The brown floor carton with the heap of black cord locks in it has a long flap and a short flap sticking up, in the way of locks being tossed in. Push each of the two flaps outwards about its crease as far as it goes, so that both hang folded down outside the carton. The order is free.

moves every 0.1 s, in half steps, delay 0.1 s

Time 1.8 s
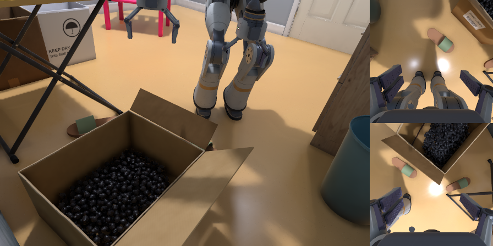C537 R479560432500600500400500495120e515446425 L556579446500600500400500495120e608482427

hold
R500504500 L500504500
R500516500e491510497 L501516502e494508495
R501532502e484522494 L501530502e489522493
R501544502502500499500e483534491 L501544502502500499500e490534488
R500554500e483546486 L498554501e488546489
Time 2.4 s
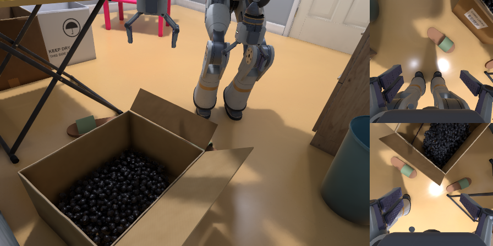C537 R479564433500600500400500495120e514448424 L556583446500600500400500495120e607484426

R500558500e485552486 L500558500e488550489
R500552500e490546486 L500550500e492546488
R498544501e492542488 L500544500e496544487
R500542500e493540490 L500542500e496542487
R500542500e493540490 L500542500e494544487
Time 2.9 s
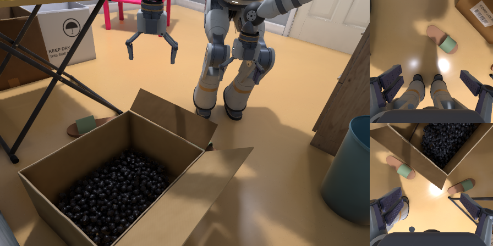C537 R479577433500600501400500495120e510460421 L556596446500600501400500495120e605496423

R500544500e490540488 L499544498e494544487
R499542498e491538490 L499542498e494542487
R499540498e491536490 L500540500e494540485
R500538500e489536491 L500540500e494540485
R500540500e485534492 L499540498e492540486
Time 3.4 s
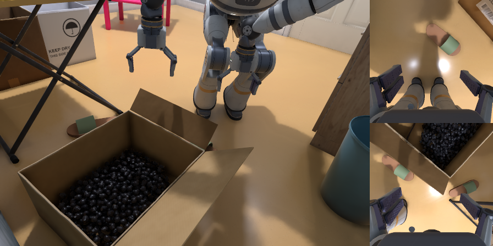C537 R479588433500600501400500495120e508470418 L556607446500600501400500495120e604507420

R499532498498500501500e482524497 L499532498498500501500e494532485
R500518500e480510502 L500518500e493518490
Re482498503 Le494504495
hold
hold
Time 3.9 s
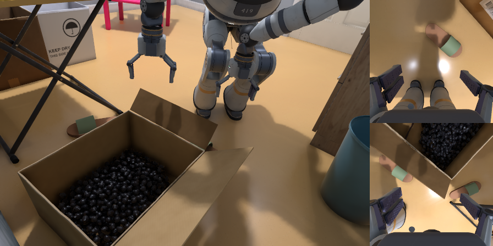C537 R479593432500600500400500495120e504475417 L556612446500600500400500495120e602513417

hold
hold
R513496481498504501460e516494504
R527492458498506499460e531486507
R539490440496508499460e557488508
R546490432496510499500e576498509
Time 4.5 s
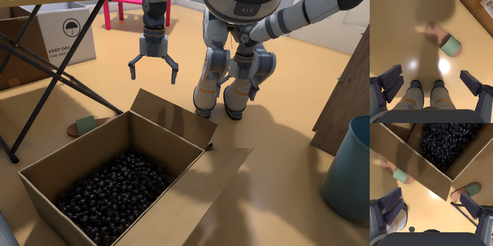C537 R481592429500600499400500497120e507473418 L556612446500600500400500495120e602513417

R552494428493512498460e576504509
R554500428493512498460e567508509
R554512430493512498460e547514505
R553526438493510498460
R540538459495510497463
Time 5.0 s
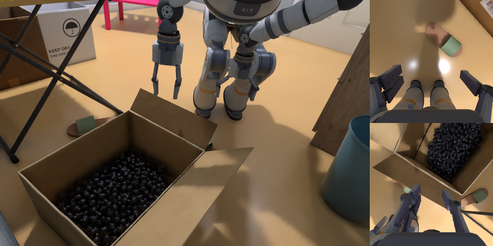C537 R494592411500600495400500507037e523474420 L556612446500600500400500495120e602513417

R525542480496508499500e500530485
R513530494
R504512501498502499500
hold
hold
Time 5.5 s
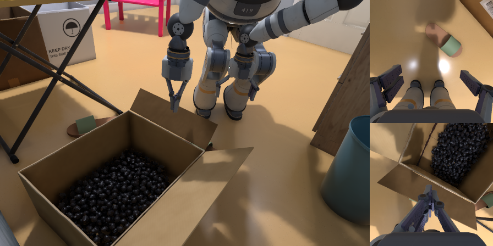C537 R500600405500600492401501512000e525480417 L556612446500600500400500495120e602513417

hold
R504518507
R511536517e519534492
R522548531498500501500e531548493
R529552541496502501500e539550497
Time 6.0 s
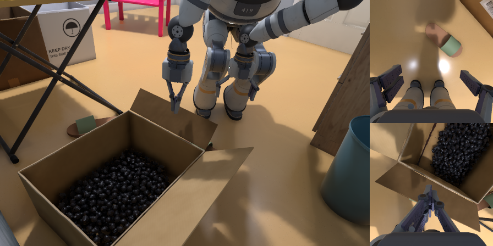C537 R501603407501600492401502512000e526483417 L556612446500600500400500495120e602513417

R530556543494504502500e539558499
R527564540494504502500e530566497
R519568528494504502500e520570496
R511574516495504504500e502574493
R500576500495506504500e484570490
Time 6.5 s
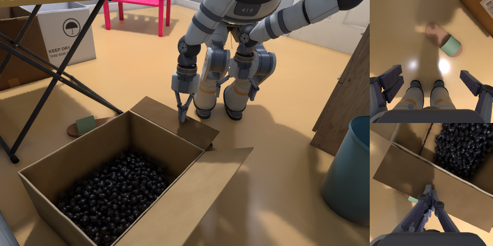C537 R507618416499599488401501515000e534499416 L556612446500600500400500495120e602513417

R490572488492508502500e474566489
R486556481492508502500e468552491
R486540481e468534491
R492518488496502501500e482516495
R496506495
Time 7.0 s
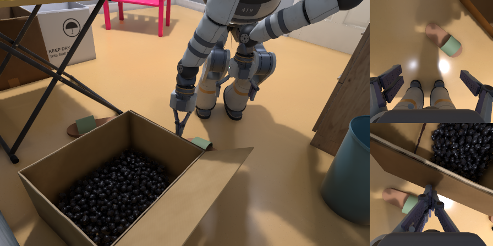C537 R505634413496598483402499520000e527513413 L556612446500600500400500495120e602513417

hold
hold
hold
R499502498
R496502495
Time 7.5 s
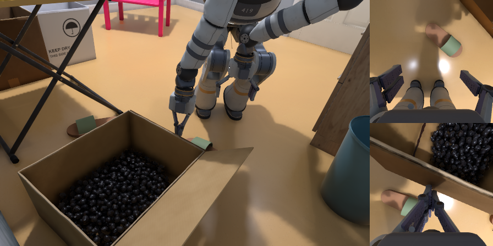C537 R505635413496598482402499520000e527514413 L556612446500600500400500495120e602513417

R493504492e479498494
R493504490e475498493
R493504490
R500500500
hold
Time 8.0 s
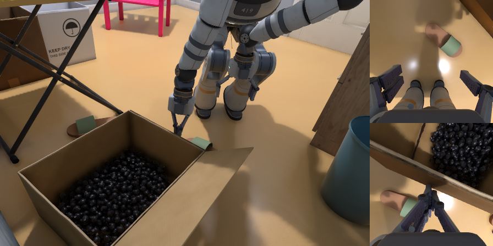C537 R504635412496598482402500520000e523514412 L556612446500600500400500495120e602513417

hold
hold
hold
hold
R509470510500504500500
R517440516498506501500
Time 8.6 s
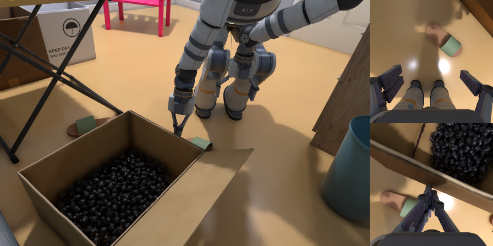C537 R504635412496598482402499521000e524514412 L556612446500600500400500495120e602513417

R523412508498508501500
R522402491499508502500
R525400472499508502500
R528404454499508502500
R532414438498510501500
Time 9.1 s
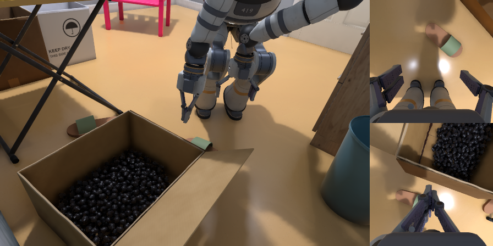C537 R510612410493598480404498527000e530493415 L556612446500600500400500495120e602513417

R536424426498510501500
R541438415496510501500
R545452407496508501500
R546464403496508501500
R547472400496508501500
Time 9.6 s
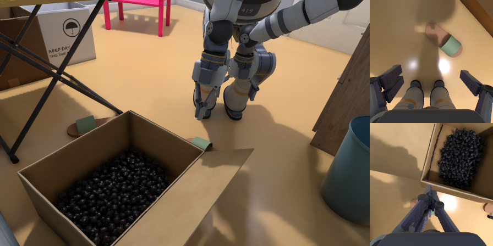C537 R520596390490597479406498535000e531476422 L556612446500600500400500495120e602513417

R549482400496510501500
R549490400496508501500
R543496414496508501500e506540486
R534500433e497538484
R520502461
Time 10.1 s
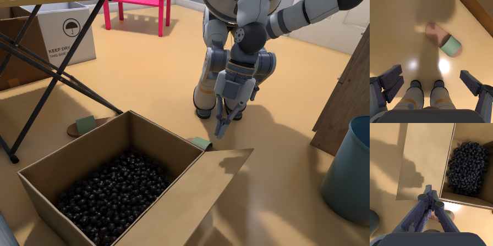C537 R531592366486597478409497542000e534482420 L556612446500600500400500495120e602513417

R506502486498500501500
hold
hold
hold
R507520496
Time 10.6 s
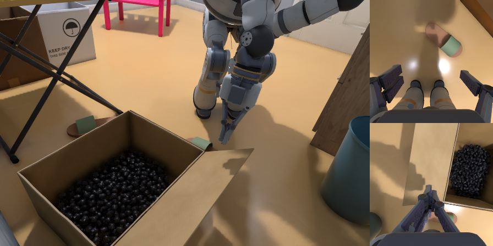C537 R532593363486596477410497543000e533485419 L556612446500600500400500495120e602514417

R514542490498500499500e498540486 Le501500502
R521562485498502501500e495560483
R522568483496504501500e499574484
R522576483497504503500e503586489
R520578484495506504500e505590496
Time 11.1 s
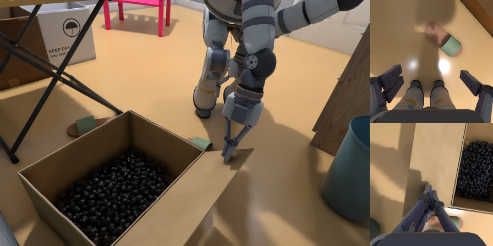C537 R536605360485596477410496544000e533496416 L556612446500600500400500495120e602514417

R512580492495508504500e502592499
R502582499493508506500e502590506
R490580507493510506500
R479578515493510506500
R466568520492510507500
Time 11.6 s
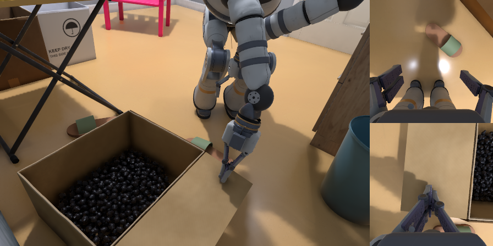C537 R537625359478594475414493551000e533520416 L556612446500600500400500495120e602514417

R458562527492510507500
R462548526493510506500e499532511
R471534521495508506500e496522507
R483518511497504503500
hold
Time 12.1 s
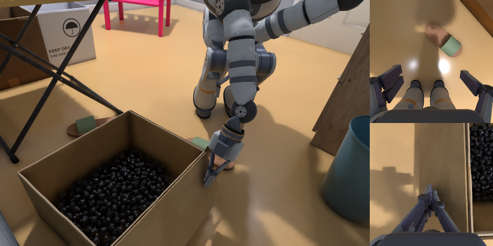C537 R529637365471592473419492558000e533530419 L556612446500600500400500495120e602514417

hold
hold
R498502501
R495504504
R492504507
R490504507
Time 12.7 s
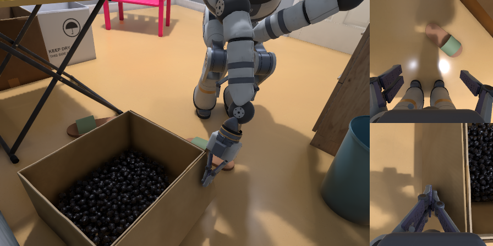C537 R528638365471592472419492558000e533531419 L556612446500600500400500495120e602514417

R490504507
R490504507
R500500500
hold
hold
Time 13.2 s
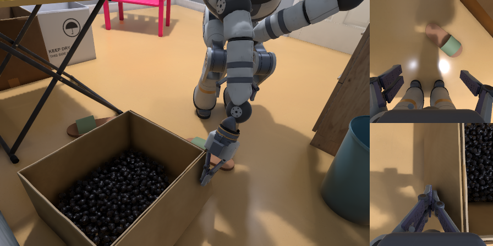C537 R527639366471592472419492558000e534530419 L556612446500600500400500495120e602514417

hold
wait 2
R513478500503500497500
R524454503505500494500e494446479
R531432505508500491500e488418474
R531422512509500489540e482408476
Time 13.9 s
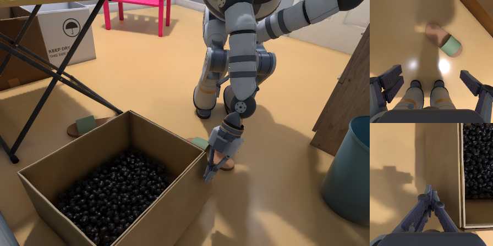C537 R530633367473593474419493558000e533525417 L556612446500600500400500495120e602514417

R526414517511500488540e480402481
R523412520511500488540e478402488
R521414521511500488540e472410492
R519412521511500488540
R516412525512502490540
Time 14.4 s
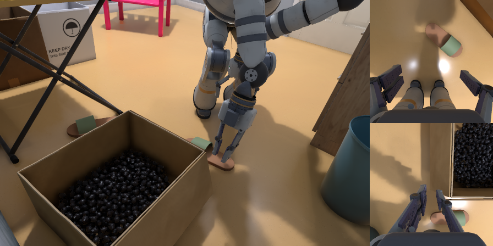C537 R536612371483597481418497557036e529501414 L556612446500600500400500495120e602514417

R514416525514502490540
R513428521512500490540
R509444516508500493540
R505466511505500496526
hold
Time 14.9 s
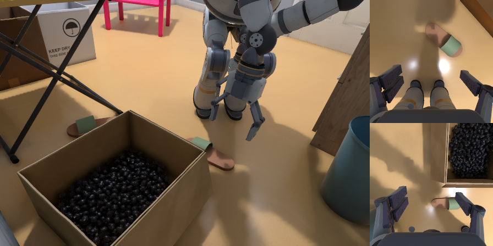C537 R539594376490599488418499557114e522483416 L556612446500600500400500495120e602514417

hold
hold
hold
hold
hold
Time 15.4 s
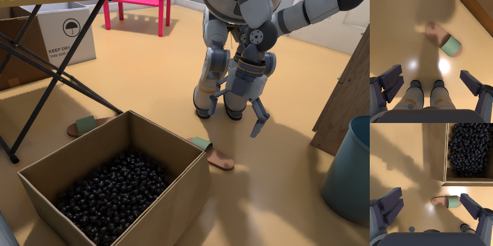C537 R539593376491599489418499557120e521482416 L556612446500600500400500495120e602514417

hold
hold
hold
hold
hold
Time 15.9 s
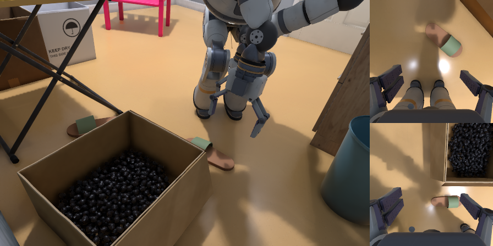C537 R539593376491599489418499557120e521482416 L556612446500600500400500495120e602514417

done
